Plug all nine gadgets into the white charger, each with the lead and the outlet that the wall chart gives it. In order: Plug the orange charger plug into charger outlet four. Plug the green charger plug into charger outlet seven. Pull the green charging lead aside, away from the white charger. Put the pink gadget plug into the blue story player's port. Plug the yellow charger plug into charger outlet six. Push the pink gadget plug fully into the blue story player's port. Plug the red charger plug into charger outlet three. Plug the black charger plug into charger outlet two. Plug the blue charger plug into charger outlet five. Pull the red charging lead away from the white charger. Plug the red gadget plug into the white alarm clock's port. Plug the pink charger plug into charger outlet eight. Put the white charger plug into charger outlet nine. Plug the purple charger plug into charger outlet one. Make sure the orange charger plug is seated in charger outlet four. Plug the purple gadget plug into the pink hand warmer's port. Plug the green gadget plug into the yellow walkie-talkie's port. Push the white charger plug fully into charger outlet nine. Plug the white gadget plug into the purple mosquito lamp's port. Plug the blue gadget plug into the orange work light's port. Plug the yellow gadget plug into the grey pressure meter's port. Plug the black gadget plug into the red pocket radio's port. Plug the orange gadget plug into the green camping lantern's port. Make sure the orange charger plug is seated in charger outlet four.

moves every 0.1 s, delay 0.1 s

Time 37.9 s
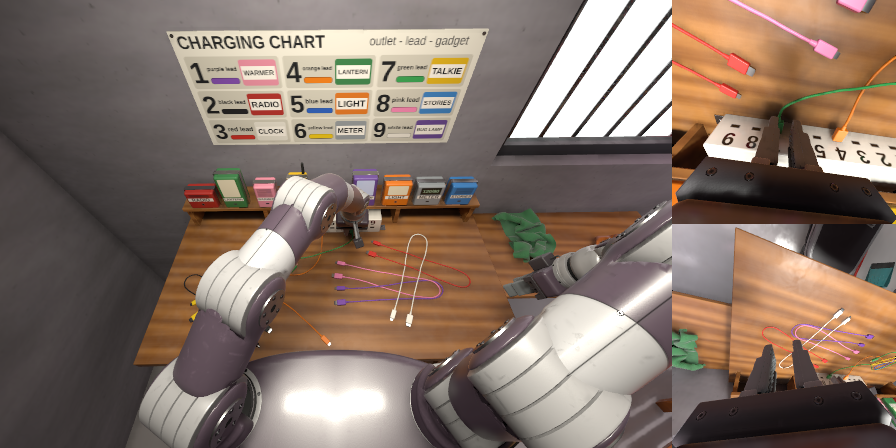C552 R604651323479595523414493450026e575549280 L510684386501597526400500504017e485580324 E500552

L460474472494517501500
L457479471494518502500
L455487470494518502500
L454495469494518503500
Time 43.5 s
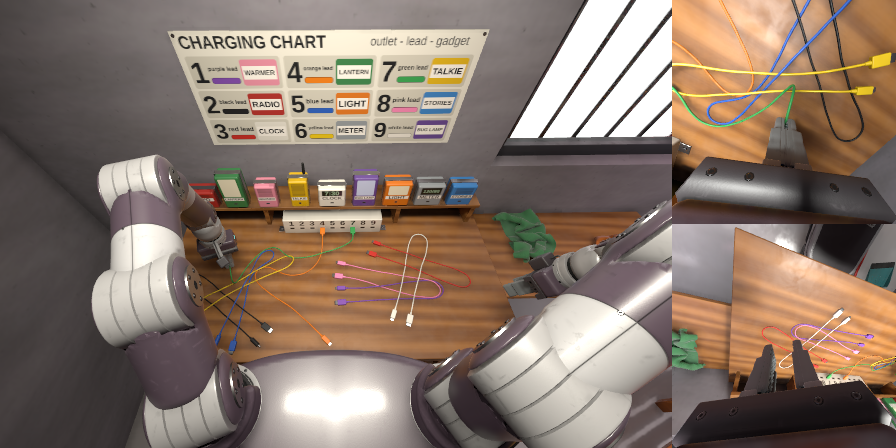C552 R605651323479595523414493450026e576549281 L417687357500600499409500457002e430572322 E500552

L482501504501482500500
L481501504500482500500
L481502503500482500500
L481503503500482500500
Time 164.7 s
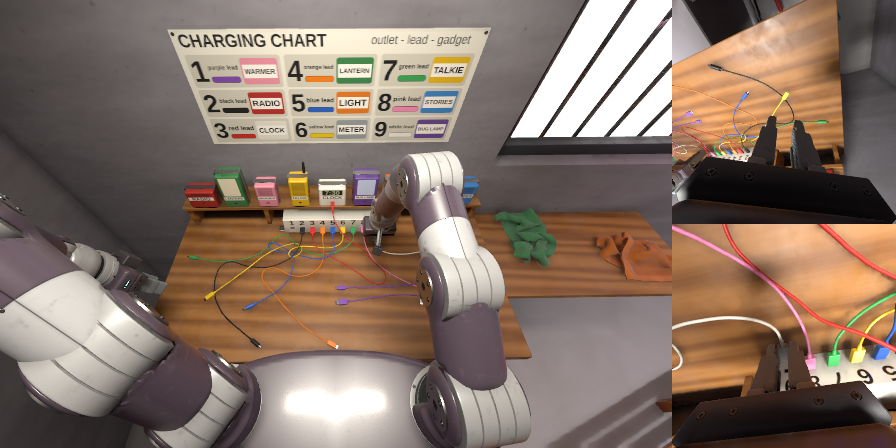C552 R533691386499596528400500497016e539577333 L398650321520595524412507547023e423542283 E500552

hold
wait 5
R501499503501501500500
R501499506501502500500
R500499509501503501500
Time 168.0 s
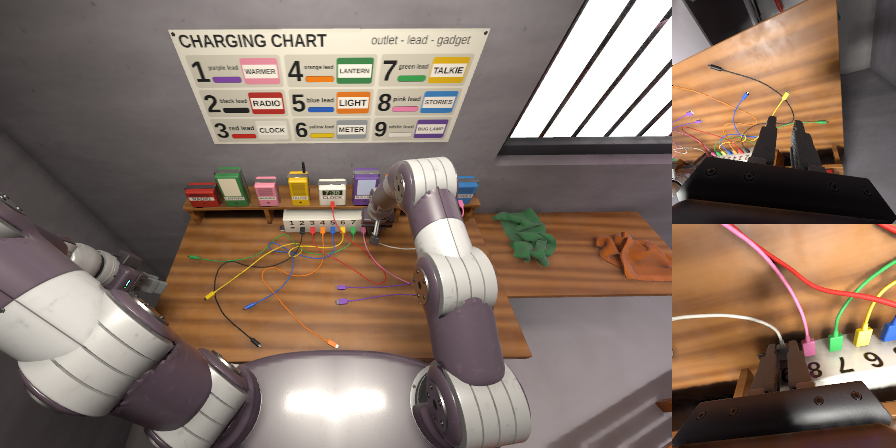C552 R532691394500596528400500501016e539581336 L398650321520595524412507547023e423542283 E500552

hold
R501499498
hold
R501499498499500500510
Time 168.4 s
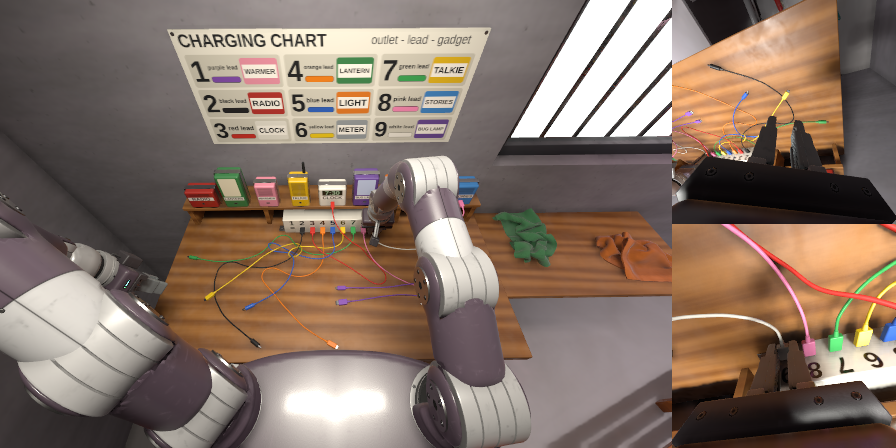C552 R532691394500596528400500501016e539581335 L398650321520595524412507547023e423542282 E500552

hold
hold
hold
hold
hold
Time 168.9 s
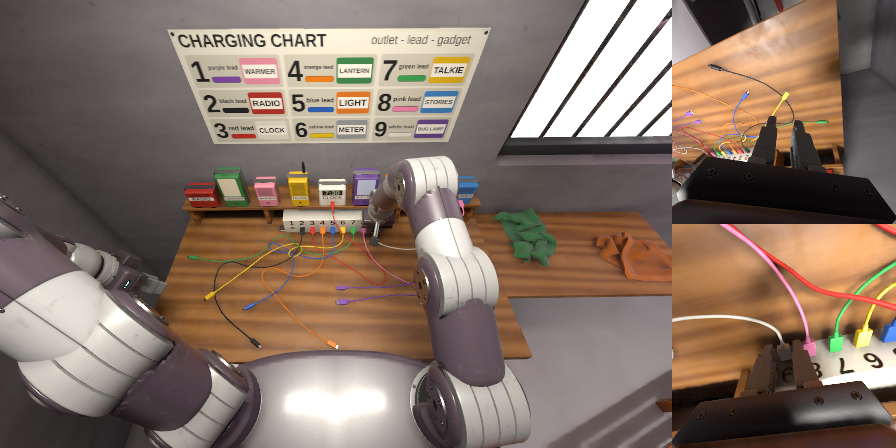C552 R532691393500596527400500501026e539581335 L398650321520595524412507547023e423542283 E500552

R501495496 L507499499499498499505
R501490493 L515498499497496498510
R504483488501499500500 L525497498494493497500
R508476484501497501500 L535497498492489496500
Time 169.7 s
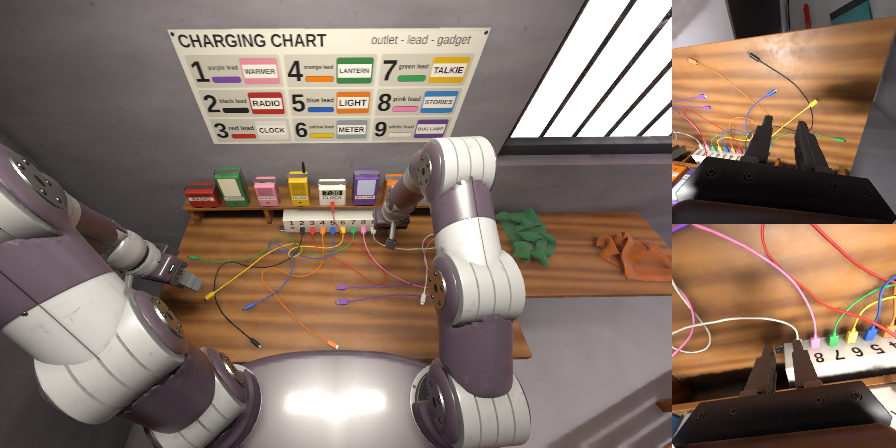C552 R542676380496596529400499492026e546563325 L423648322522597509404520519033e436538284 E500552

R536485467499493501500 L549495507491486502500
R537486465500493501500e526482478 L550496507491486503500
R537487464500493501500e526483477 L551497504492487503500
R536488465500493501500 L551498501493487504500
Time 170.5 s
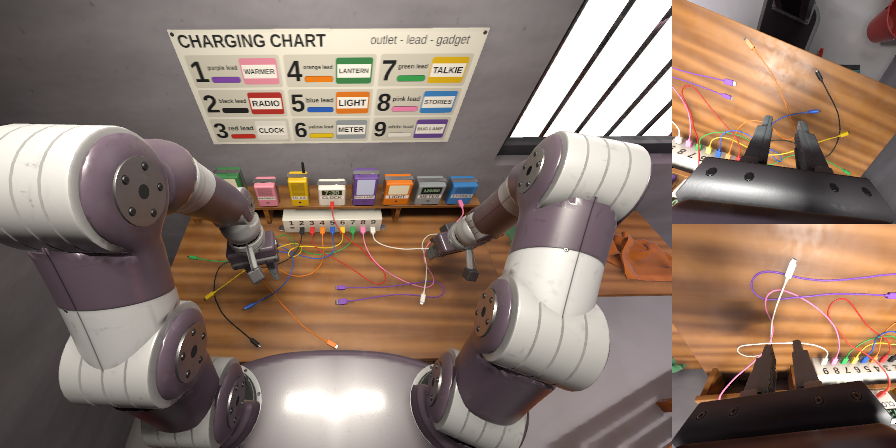C552 R574664351487595528405496471026e567549303 L466647327505600494403504475033e458536287 E500552

R535486466499492501500 L547501512502485504500
R535485465499493501500 L543503513503484503500
R535484466499493500500 L534509507502483503500
R534483466500493500500 L525514500500483503500
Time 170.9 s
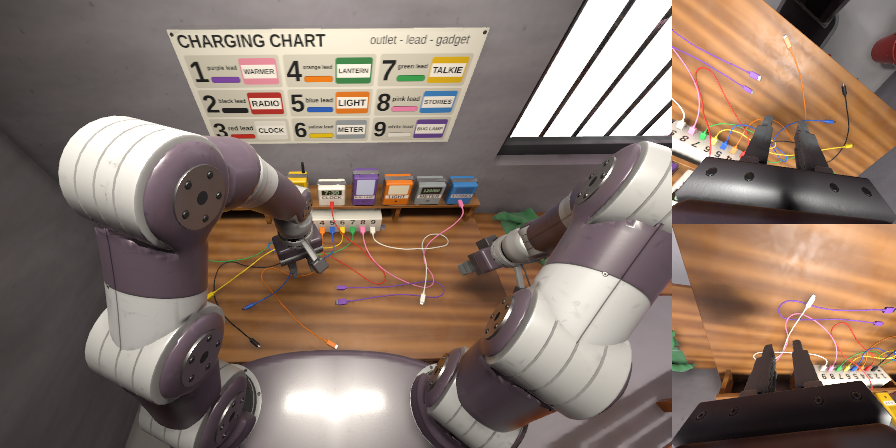C552 R589657337482595526409494460026e574546292 L484650331498600497412497452033e467539292 E500552

R533484467500493501500 L517518495498484504500
R530485470499494501500 L512521492498484505500
R522489478498495500500 L510522492498483505500
R514493486 L509521493499483505500
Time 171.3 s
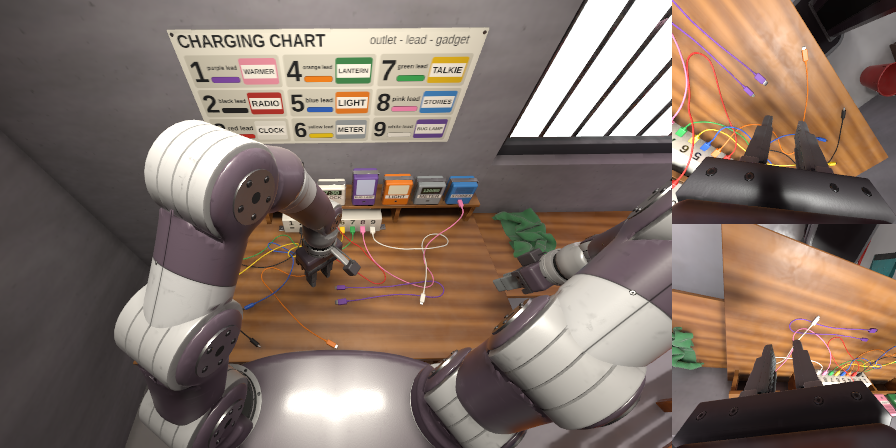C552 R603651325479595525413493451026e579544284 L491659329491599493428488431033e476545299 E500552

R506496493499499500500 L508521495500484506500
R502497497500499500500 L509520497501484505500
R500499499 L509520498502483505500
L509520499503483505500
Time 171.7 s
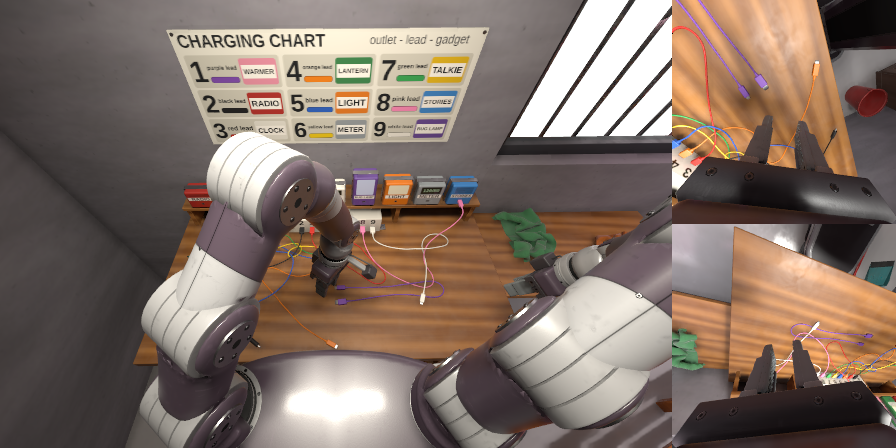C552 R605650323478595524414493450026e579544283 L495668328483598491450483415033e484552304 E500552

L510520500504484504500
L510519501504483504500
L510519502505483504500
L510519502506484503500
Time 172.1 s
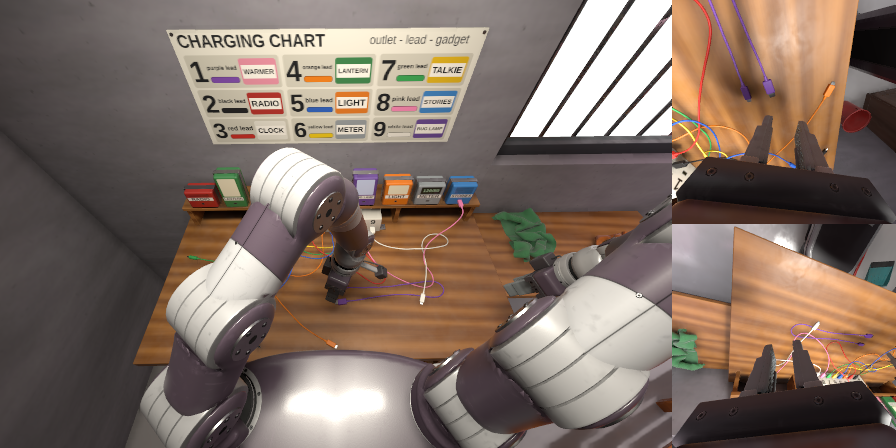C552 R604650323478595524414493450026e579544283 L500677329478597491475486404033e492561308 E500552

L510519502506484503500
L510519503506484503500
L510518504506485502500
L509516504506485501500
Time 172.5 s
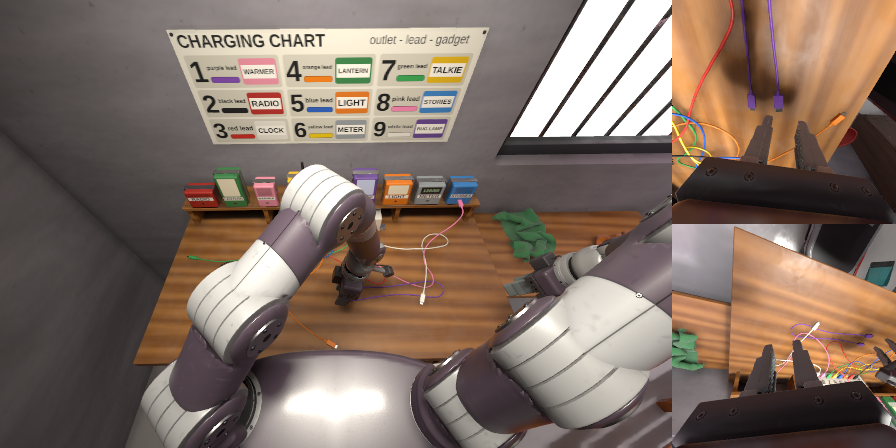C552 R604650323478595524413493450026e579544283 L504686331475597494500494400033e498569311 E500552

L506511502505489501500
L503507500503494500500
L501503500502497500500
hold
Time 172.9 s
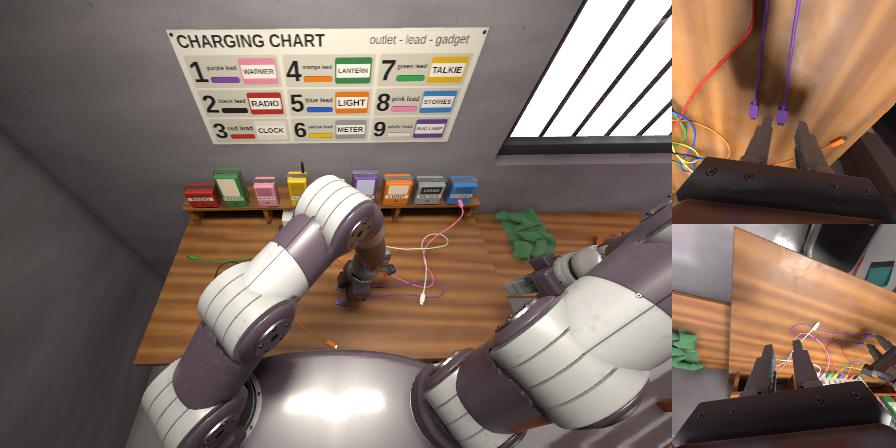C552 R604650323478595524414493450026e579544283 L507690332474596496512499401033e500573311 E500552

hold
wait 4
R497498499 L498500499
hold
R498499499
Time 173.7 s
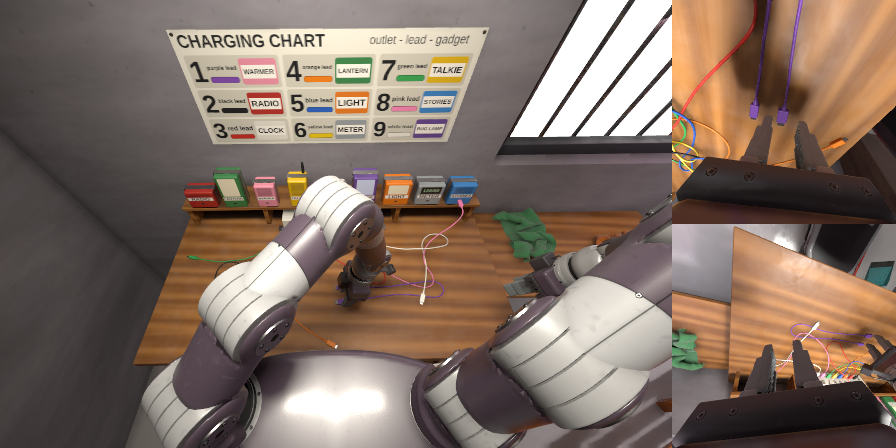C552 R604650323478595524413493450026e579544283 L506690332474596496512500401033e500573311 E500552

hold
L499499499
L499499499500500500497
L498503500
L498508500501499499500
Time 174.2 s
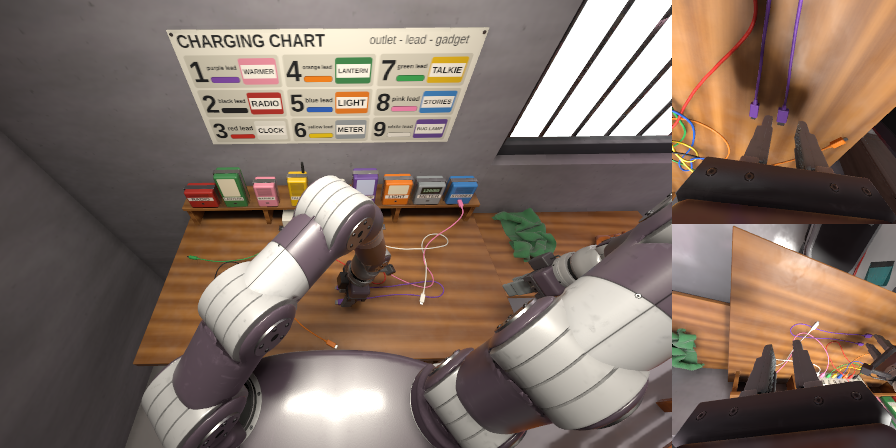C552 R604650323478595524414493450026e579544283 L506690332474596496512499401030e500573312 E500552

L499513501501498499500
L500516501
L499513500
L499507500
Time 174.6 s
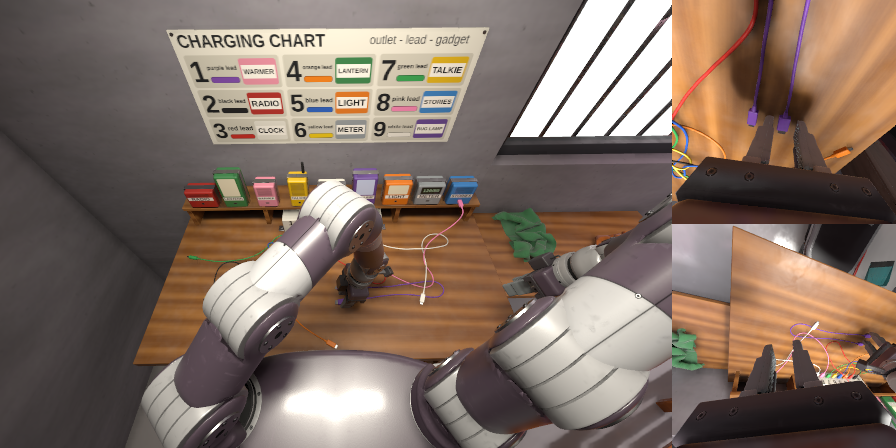C552 R604650323478595524414493450026e579544283 L506696332474597496514500401030e502578314 E500552

L499503499
hold
hold
L500499500500499500470
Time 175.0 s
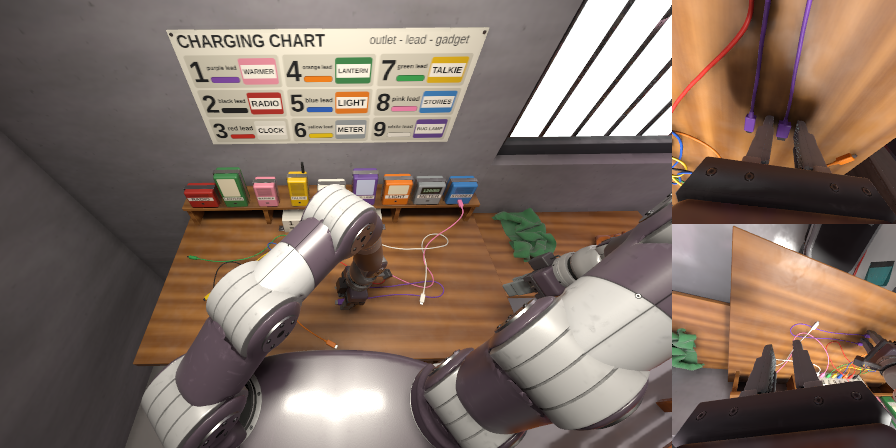C552 R604650323478595524414493450026e579544283 L506698332474597497513500401030e502579314 E500552

hold
hold
hold
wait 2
L499495499
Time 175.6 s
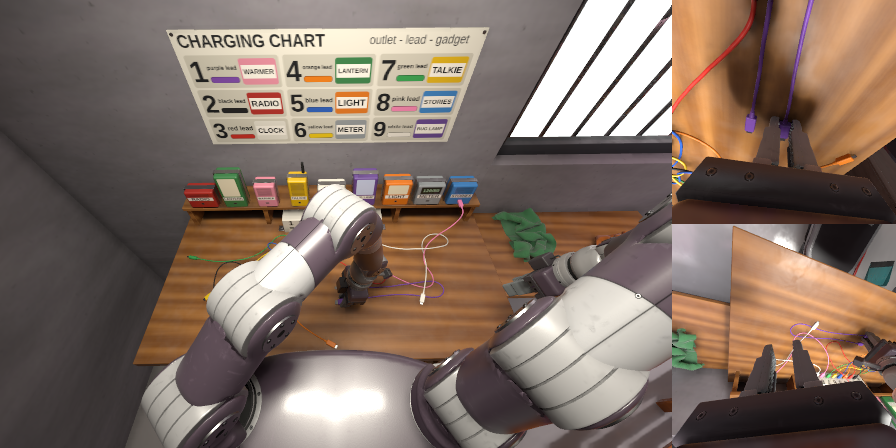C552 R604650323478595524414493450026e579544283 L506698333474597496514500401016e502579314 E500552

L499490499500501500500
L499482499500504500500
L498474500500507500500
L497469501500512500500
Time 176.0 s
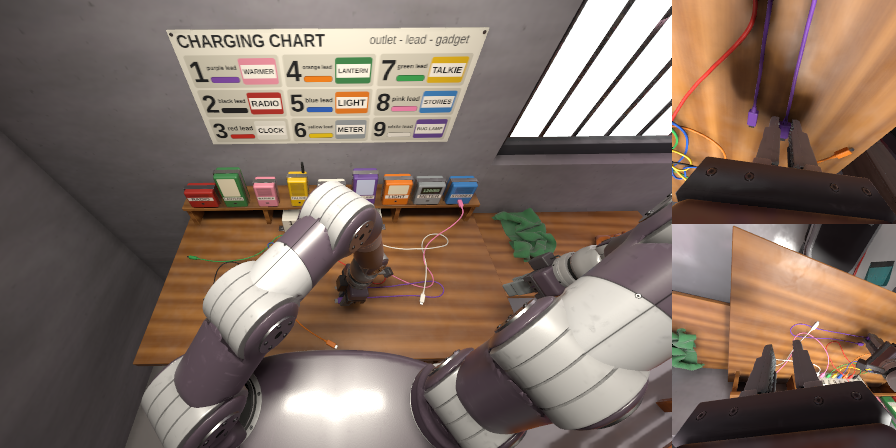C552 R604650323478595524414493450026e579544283 L506692332475597498510500400016e500573311 E500552

L497467502500516501500
L496468503500517501500
L494470505500518501500
L489478510500518501500
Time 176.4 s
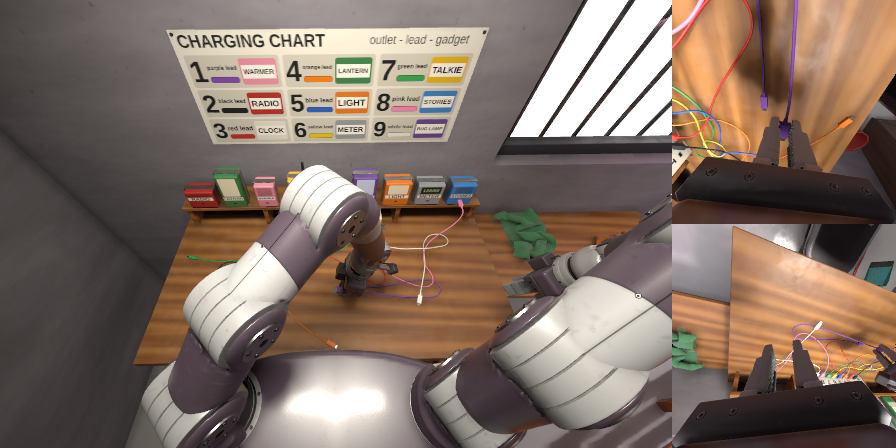C552 R604650323478595524414493450026e579544283 L505678334475597504486500401016e495561306 E500552

L485486516500518501500
L481493521500518500500
L478497524500518500500
L477499525501518501500
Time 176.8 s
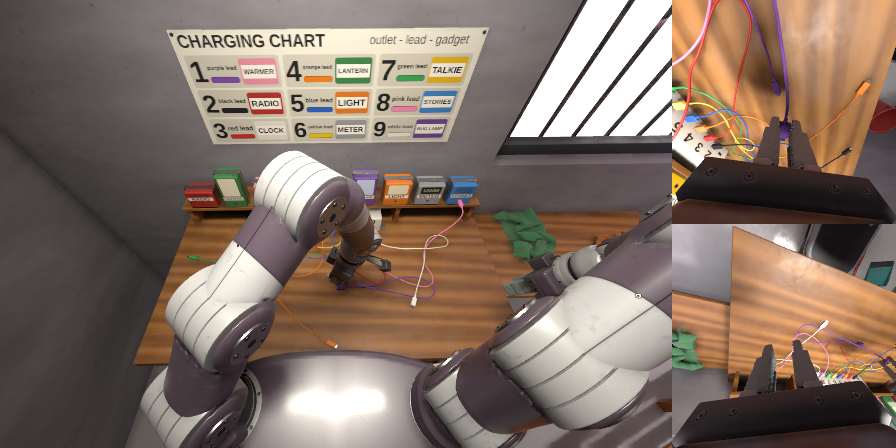C552 R604650323478595524414493450026e579544283 L498673342477597510458500409016e488558308 E500552

L477499525501518501500
L477499525501518500500
L477499525502518500500
L477499525502518500500
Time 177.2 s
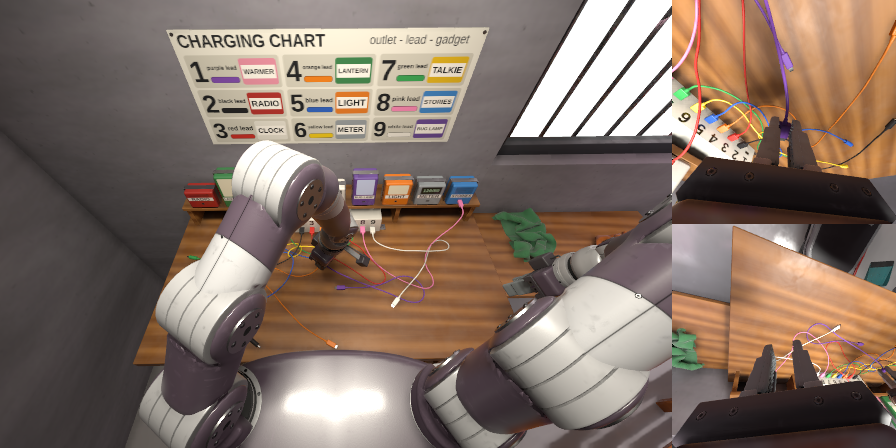C552 R604650323478595524414493450026e579544283 L488673353480596517435500424016e481558313 E500552

L477499525501518500500
L477499526501518501500
L477499526501518501500
L477499526501518500500
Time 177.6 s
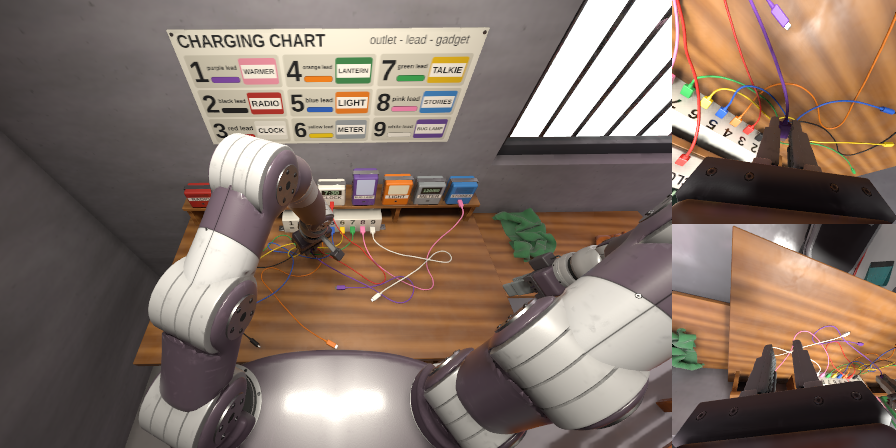C552 R604650323478595524414493450026e579544283 L478673365485596522416500446016e473559318 E500552

L477499525501518500500
L476499525502518500500
L477501524502518500500
L480507521501518501500
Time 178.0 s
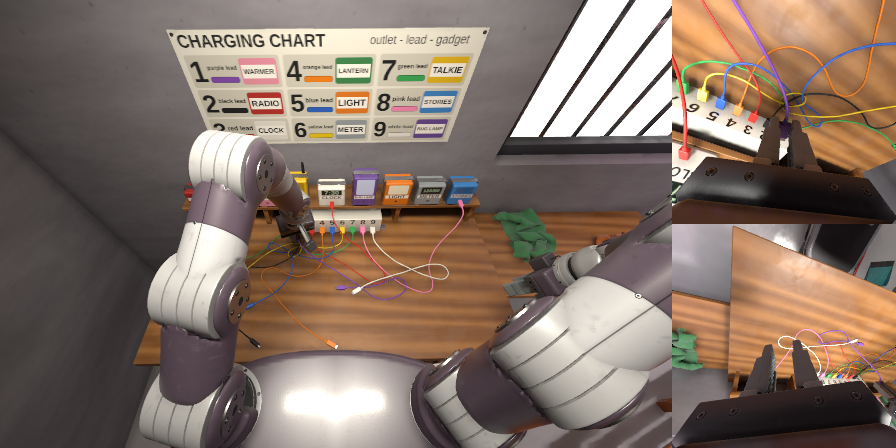C552 R604650323478595524414493450026e579544283 L468673376493596526404501471016e464561323 E500552

L484514517501517501500
L490520512501514500500
L494525507501510500500
L497526503501505500500
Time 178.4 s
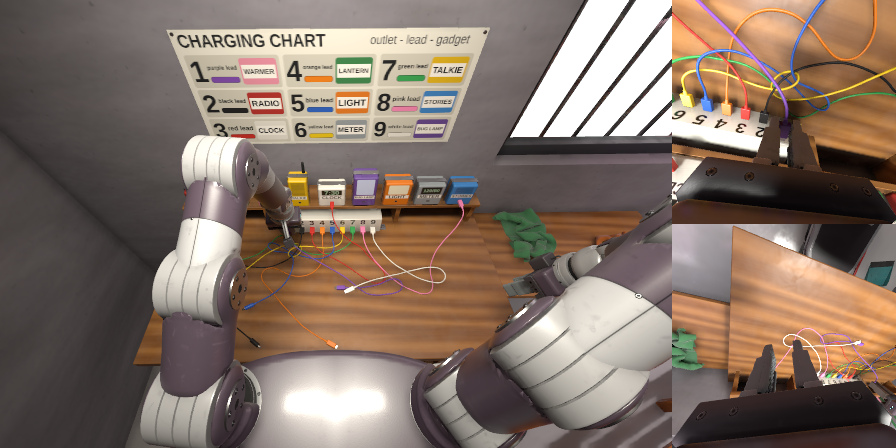C552 R604650323478595524414493450026e579544283 L462681383499596528400500494016e460569329 E500552

L499524501501502500500
L500518500
L500511500
hold
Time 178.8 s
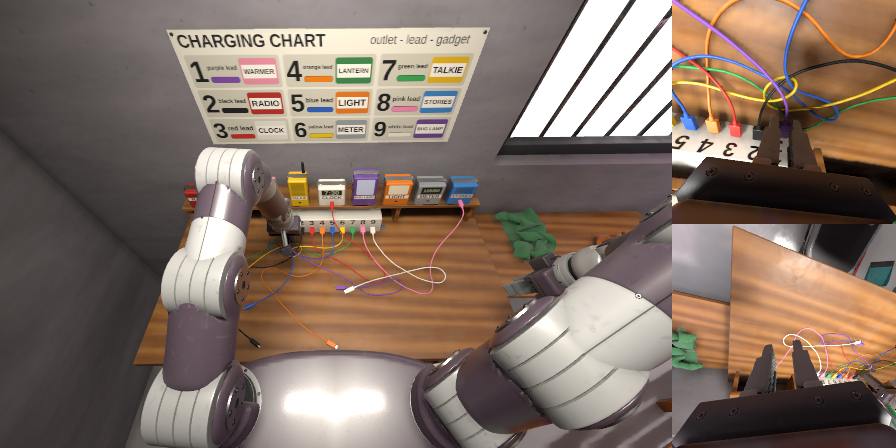C552 R604650323478595524414493450026e579544283 L462690384499596528400500497016e460576332 E500552

L499501499
hold
hold
hold
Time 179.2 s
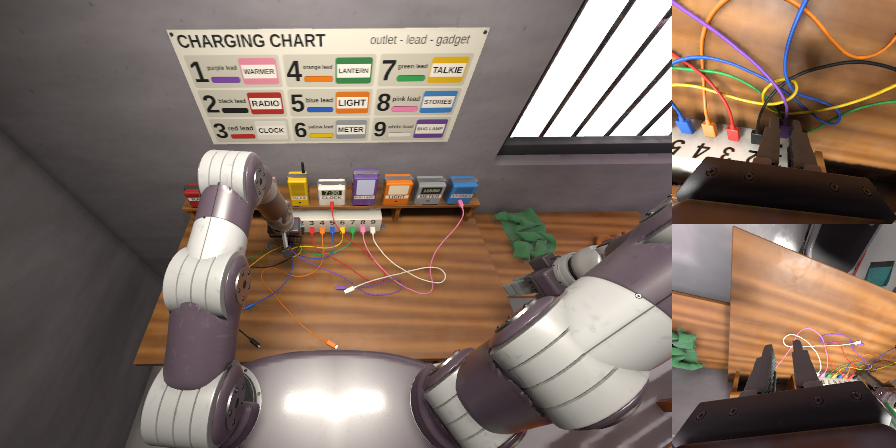C552 R604650323478595524414493450026e579544283 L462691384499596528400500497016e459576333 E500552

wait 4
L500500502
L500500505500501500500
L500501508501501500500
L500500510
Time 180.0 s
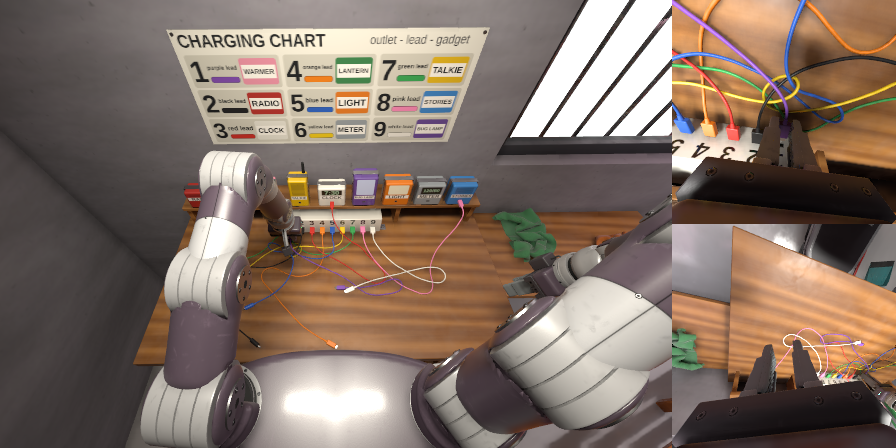C552 R604650323478595524414493450026e579544283 L462692386500596529400500498016e460578333 E500552

L500499509
L499499508
L499499507
L499498508
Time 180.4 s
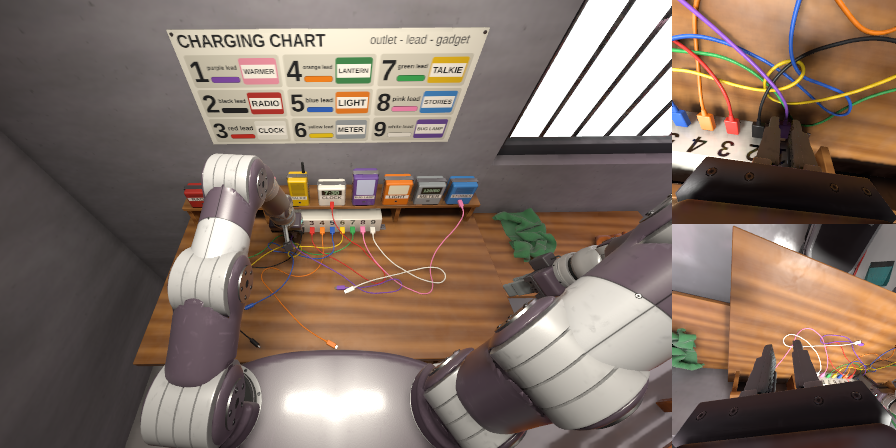C552 R604650323478595524414493450026e579544283 L462692390500596528400500498016e459580335 E500552

L499498509
L499498509
hold
hold
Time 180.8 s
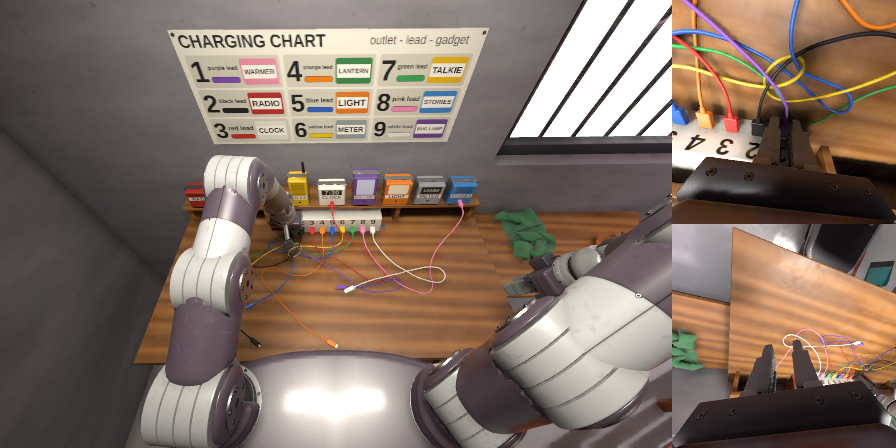C552 R604650323478595524414493450026e579544284 L462692391500596527400500498016e459581336 E500552

L499498504
L500499501
L499498504500500500500
L499497507
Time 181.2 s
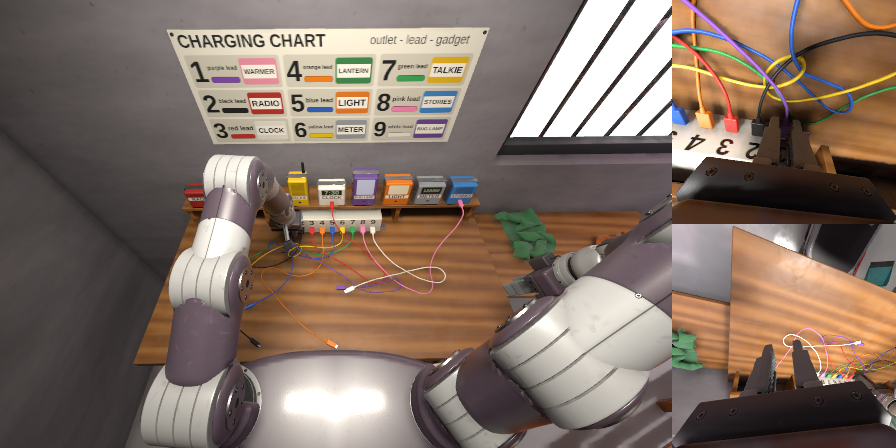C552 R604650323478595524414493450026e579544283 L462692391499596527400500498016e459580335 E500552

L499498508503500500500
L499499508508500500500
L499498505504500500500
L500497504498500500500
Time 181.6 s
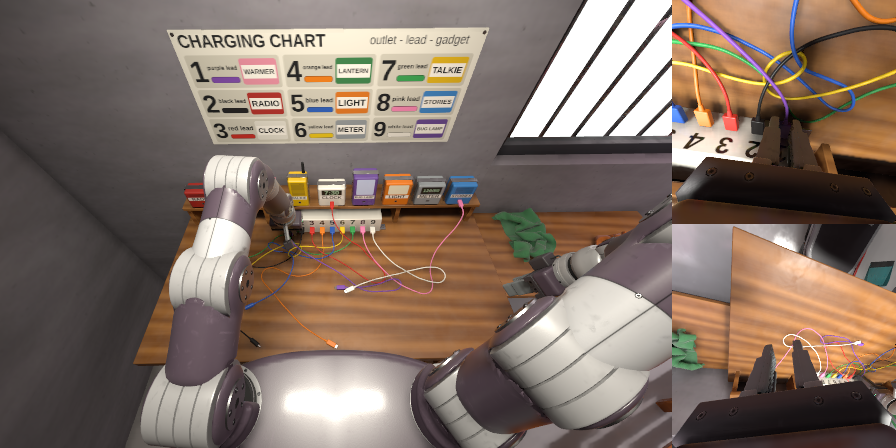C552 R604650323478595524414493450026e579544284 L462692392499596529400500498016e459581335 E500552

hold
hold
hold
L500498500
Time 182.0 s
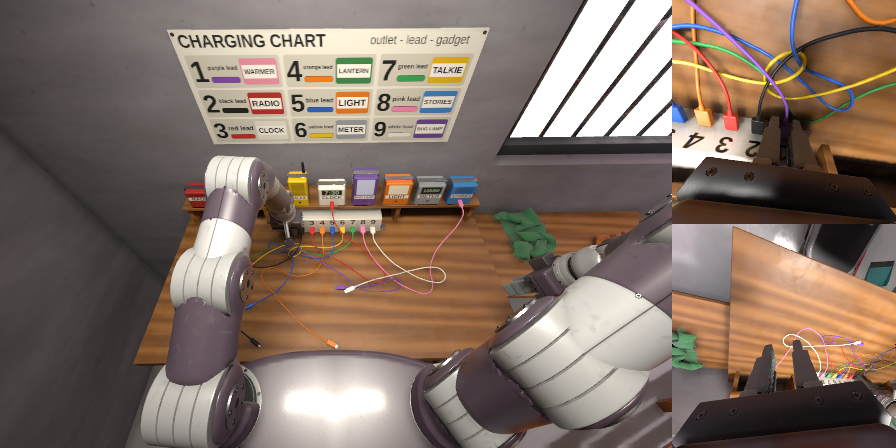C552 R604650323478595524414493450026e579544284 L462692392499596526400499498016e460581336 E500552

L500499497
hold
hold
hold
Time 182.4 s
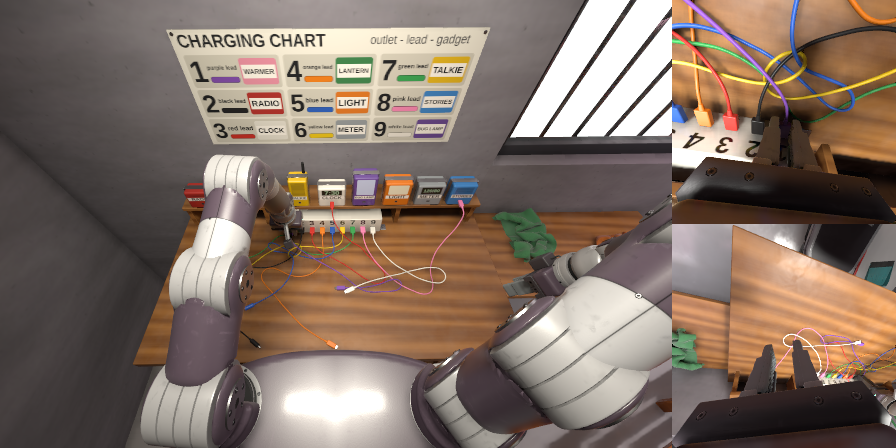C552 R604650323478595524414493450026e579544283 L462692391499596528400500498016e460580334 E500552

L500499497499501500510
hold
hold
hold
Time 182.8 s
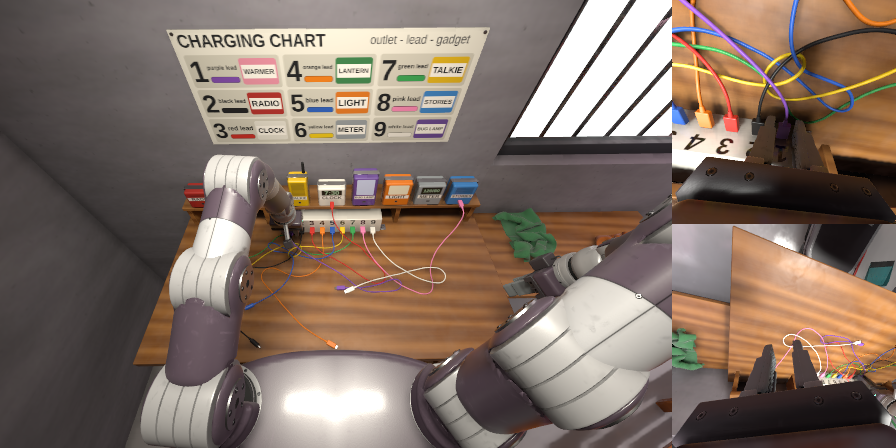C552 R604650323478595524414493450026e579544283 L462692391499596527400499499026e460580335 E500552

hold
hold
L499495498
L499489496
L499482494
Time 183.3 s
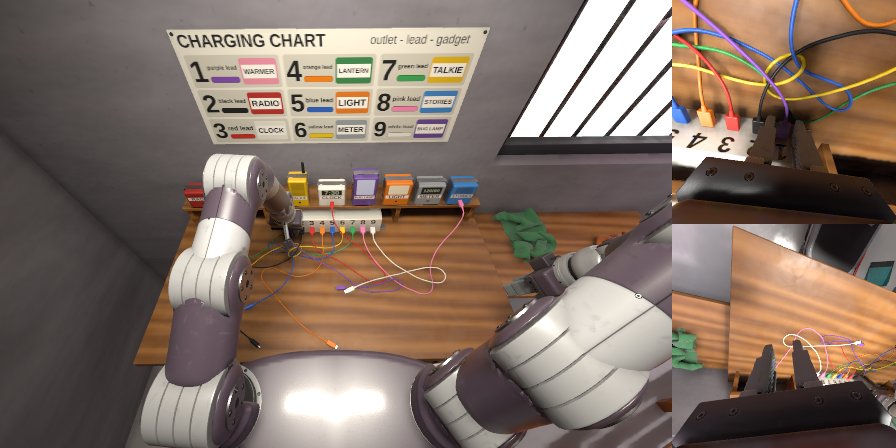C552 R604650323478595524414493450026e579544283 L462690390499596527400499499026e460578334 E500552

L500476493
L505476493502500499500
L511481493504500499500
L517490493505499500500
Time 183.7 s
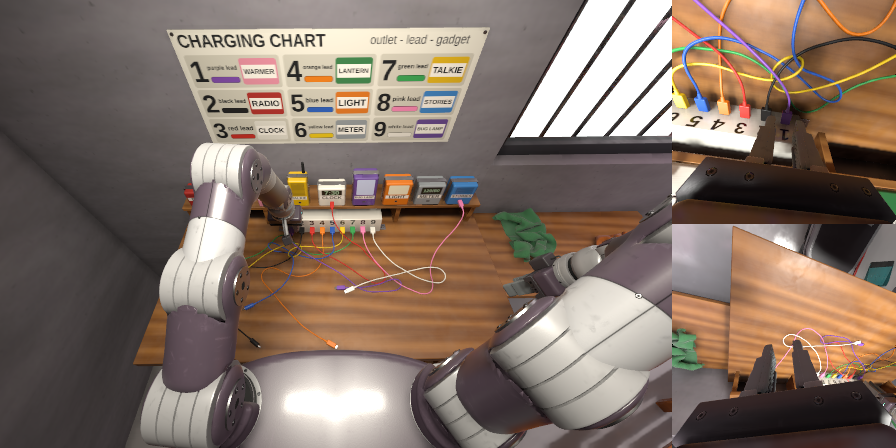C552 R604650323478595524414493450026e579544283 L465680388500595531400500499026e461570329 E500552

L523497494506499500500
L527500495507500500500
Re500499500 L529503494508500499500e517509484
L528504493508500499500
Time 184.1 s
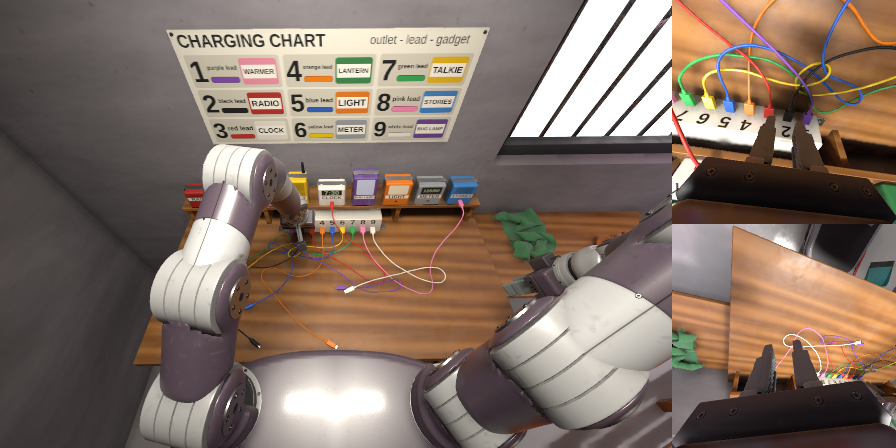C552 R604650323478595524414493450026e579543283 L476680386499591542400500498026e468570324 E500552

L526505493508500499500
L523507497508500500500
L518511501506499500500
L511511504504499500500
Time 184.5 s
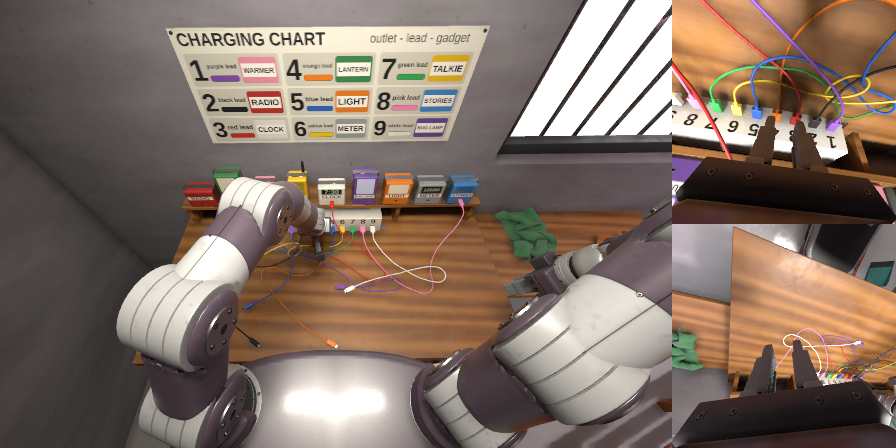C552 R604649323478595524414493450026e579543283 L487682387499585552400500497026e473580315 E500552

L504508505
L499505503
hold
hold
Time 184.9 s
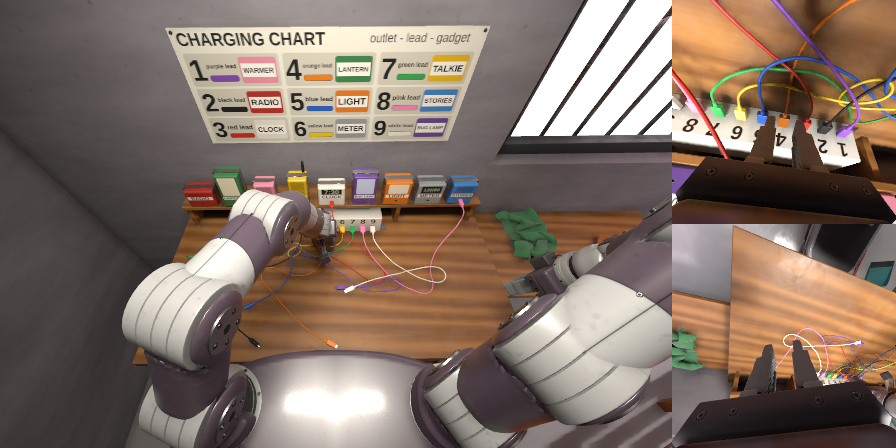C552 R604649323478595524414493450026e579543283 L488685388498585553400500497026e474583315 E500552

hold
hold
hold
hold
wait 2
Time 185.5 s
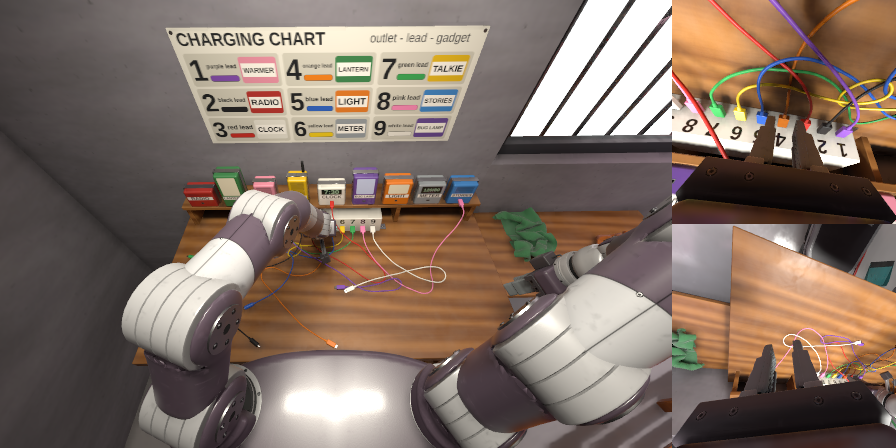C552 R604649323478595524414493450026e579543283 L488685388498585553400500497026e474583316 E500552

hold
L499502503
L499505506
L499508508
L499510508
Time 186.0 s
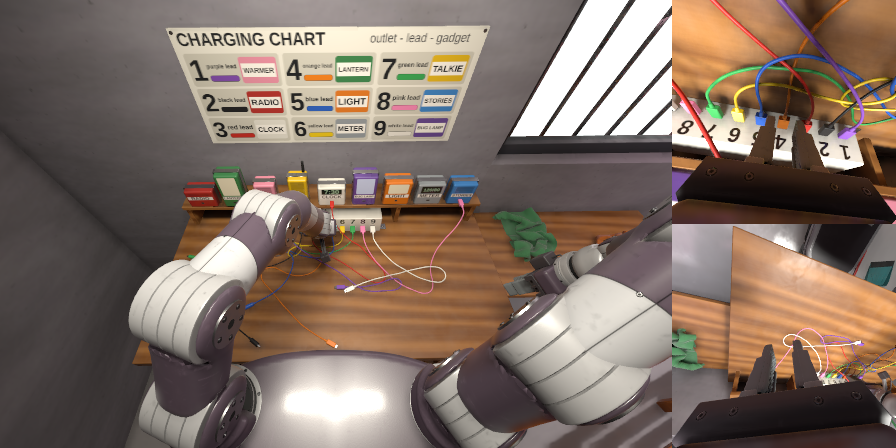C552 R604650323478595524414493450026e579543283 L488687391498585553400500497026e474585318 E500552

L499509505
L499505502
hold
hold
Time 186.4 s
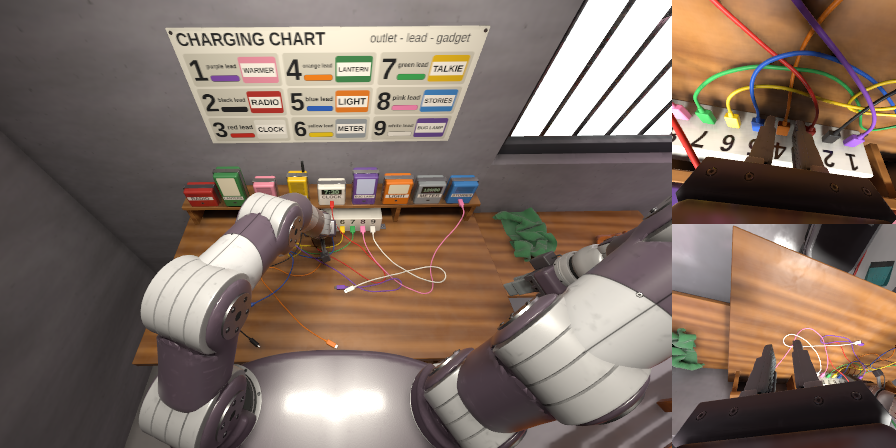C552 R604649323478595524414493450026e579543283 L488691392498585553400500497026e474589319 E500552

hold
L500500499500500499474
hold
L499499499500500500500
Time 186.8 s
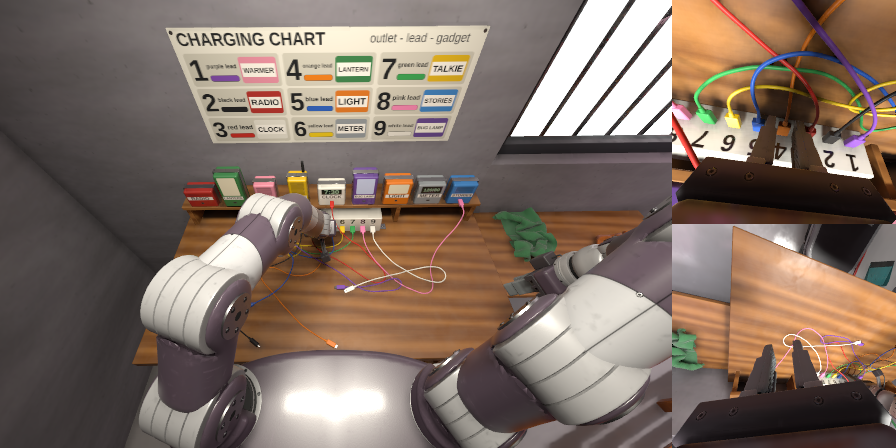C552 R604649323478595524414493450026e579543283 L488691392499585553400501497016e474589319 E500552

hold
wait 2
L499499501501500500500
L499499502503501500500
L499498504
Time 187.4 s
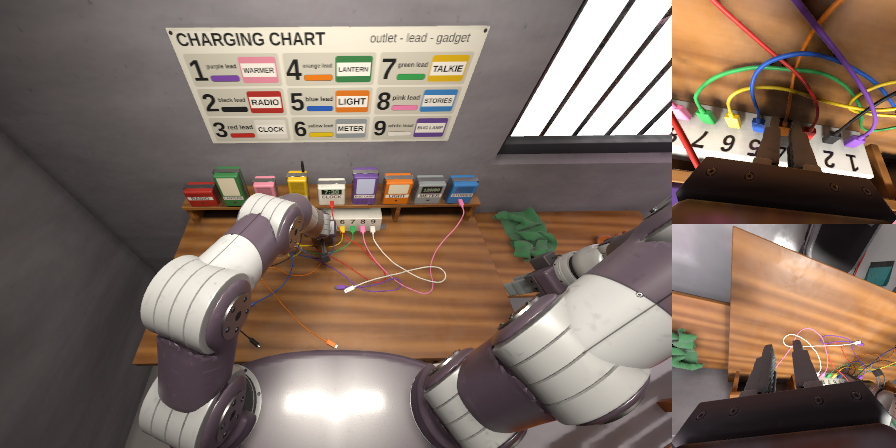C552 R604649323478595524414493450026e579543283 L488691393499584554400500498015e474590319 E500552

L499497506
hold
hold
L499498502501500500500
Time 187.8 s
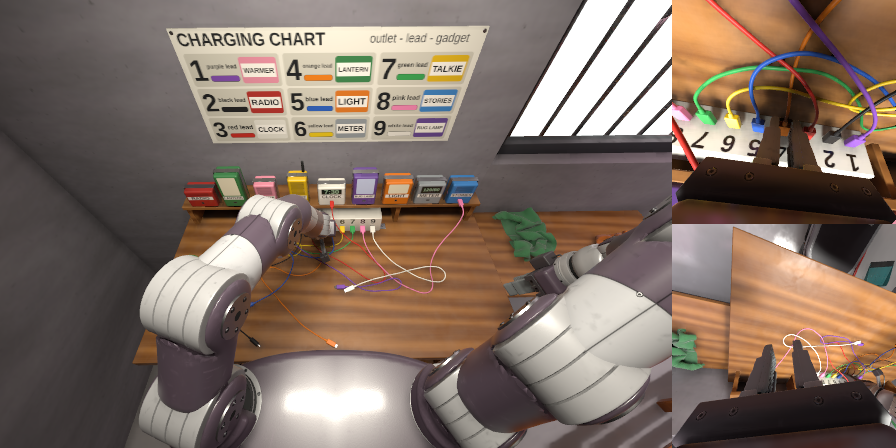C552 R604649323478595524414493450026e579543284 L488691393499584554400500498015e474589320 E500552

L499499498500500500500
L499499497
hold
hold
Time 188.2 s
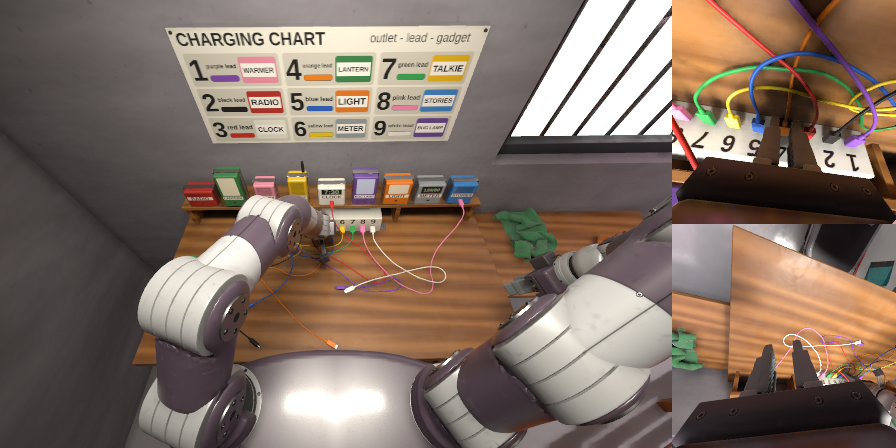C552 R604650323478595524414493450026e579543283 L488691392499584554400500498015e474589318 E500552

hold
hold
L499499497500499500510
hold
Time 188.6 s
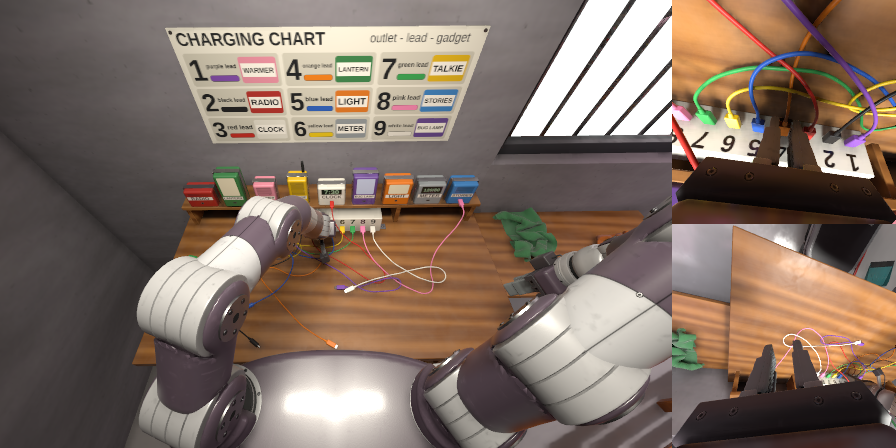C552 R604650323478595524414493450026e579543283 L488691392499584554400500498016e474589318 E500552

hold
hold
hold
hold
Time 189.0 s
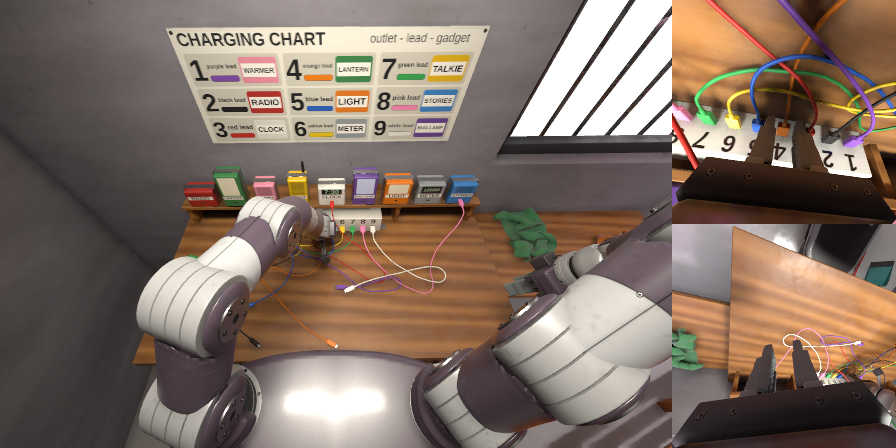C552 R604649323478595524414493450026e579543283 L488691392499584554400500497025e474589318 E500552

hold
L499495497
L500490493
Re500499500 L500487487500498500500e502484495
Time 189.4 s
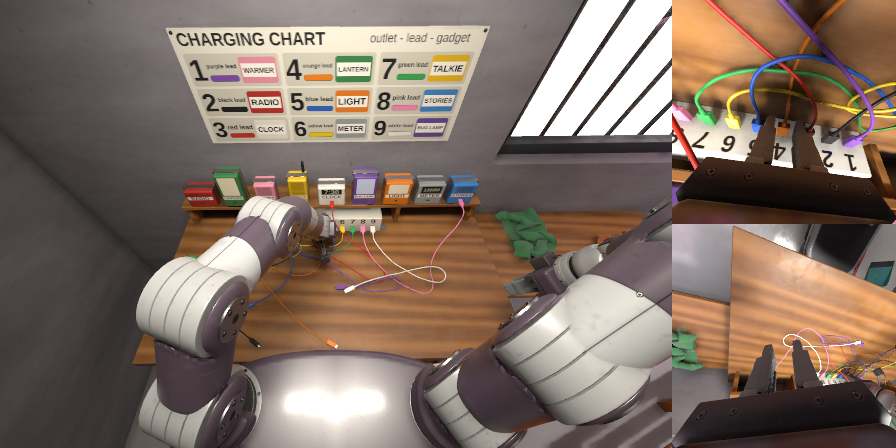C552 R604650323478595524414493450026e579543283 L488689391499584554400500497025e474587317 E500552

L499485483499495500503e504481493
L500487480498490499500
L500492478497485499500
L500495477497483500500
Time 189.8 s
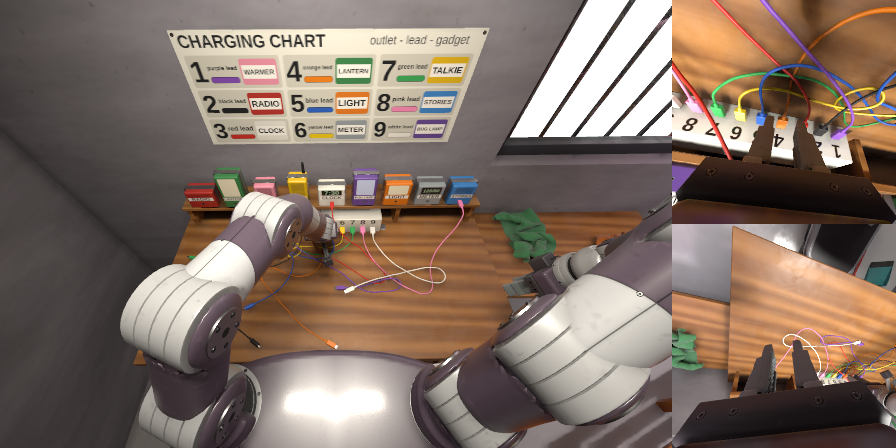C552 R604651323478595524414493450026e580543284 L488685383494585552401501486028e476581313 E500552

L500496477496482500500
L500496477496482499500
L500496476497482499500
L499495477497481499500
